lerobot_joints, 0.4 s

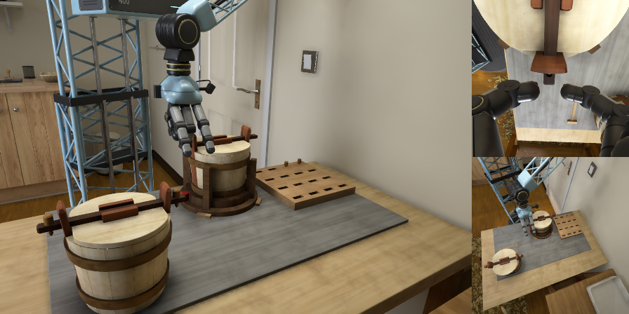R joints -37 85 -54 129 110 59 -75, 480 -117 207, 0 0 -100, 94 -35 0, 27, tips 0 -26 158, 30 124 157, 0 24 160, -30 124 157. Torso joints 874. Base. Camera 1129 -683 471, -59 73 -34, 77 63 3
{"j1.pos": -37.0, "j2.pos": 84.7, "j3.pos": -53.8, "j4.pos": 128.8, "j5.pos": 110.0, "j6.pos": 58.7, "j7.pos": -75.0, "grip.pos": 17, "thumb_x.pos": 0.0, "thumb_y.pos": -26.2, "thumb_z.pos": 157.9, "index_x.pos": 30.3, "index_y.pos": 123.6, "index_z.pos": 157.4, "middle_x.pos": 0.0, "middle_y.pos": 23.6, "middle_z.pos": 159.9, "ring_x.pos": -30.3, "ring_y.pos": 123.8, "ring_z.pos": 157.2, "t1.pos": 873.7, "forward.pos": 0.0, "left.pos": 0.0, "turn_left.pos": 0.0}

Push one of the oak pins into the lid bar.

{"j1.pos": -43.4, "j2.pos": 78.4, "j3.pos": -57.5, "j4.pos": 132.4, "j5.pos": 103.9, "j6.pos": 58.2, "j7.pos": -68.9, "grip.pos": 17, "thumb_x.pos": 0.0, "thumb_y.pos": -26.1, "thumb_z.pos": 157.9, "index_x.pos": 30.3, "index_y.pos": 124.0, "index_z.pos": 157.1, "middle_x.pos": 0.0, "middle_y.pos": 24.4, "middle_z.pos": 159.7, "ring_x.pos": -30.3, "ring_y.pos": 124.2, "ring_z.pos": 156.8, "t1.pos": 874.9, "forward.pos": 0.0, "left.pos": 0.0, "turn_left.pos": 0.0}
